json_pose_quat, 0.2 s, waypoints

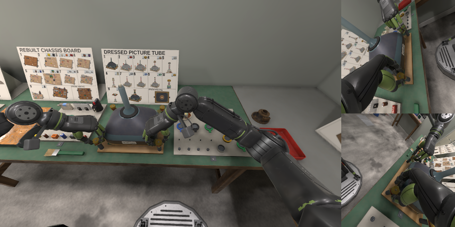R 366 63 74, 1 0 -100, -17 99 0, 32, tips 15 23 124, 24 70 125, 6 70 126, -10 40 66, -21 39 60. L 366 315 71, 1 -1 -100, -45 89 -1, 16, tips 18 -28 124, 24 -60 126, 5 -58 125, -10 -43 56, -22 -41 51. Base. Head 2 47. Camera 101 5 524, 68 2 -73, 3 -100 0
{"right": {"position": [0.366, 0.063, 0.074], "rotation": [0.003, -0.086, 0.996, -0.001], "gripper": 0.032, "thumb": [0.015, 0.023, 0.124], "index": [0.024, 0.070, 0.125], "middle": [0.006, 0.070, 0.126], "ring": [-0.010, 0.040, 0.066], "little": [-0.021, 0.039, 0.060]}, "left": {"position": [0.366, 0.315, 0.071], "rotation": [0.004, -0.232, 0.973, -0.004], "gripper": 0.016, "thumb": [0.018, -0.028, 0.124], "index": [0.024, -0.060, 0.126], "middle": [0.005, -0.058, 0.125], "ring": [-0.010, -0.043, 0.056], "little": [-0.022, -0.041, 0.051]}, "base": [0.000, 0.000, 0.000], "head": [0.031, 0.821]}

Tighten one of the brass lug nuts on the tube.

{"right": {"position": [0.365, 0.063, 0.073], "gripper": 0.022, "thumb": [0.015, 0.028, 0.124], "index": [0.024, 0.066, 0.125], "middle": [0.006, 0.064, 0.126], "ring": [-0.010, 0.041, 0.066], "little": [-0.021, 0.039, 0.059]}, "left": {"rotation": [0.004, -0.228, 0.974, -0.004], "gripper": 0.002, "thumb": [0.017, -0.031, 0.124], "index": [0.025, -0.059, 0.125], "little": [-0.021, -0.041, 0.051]}}
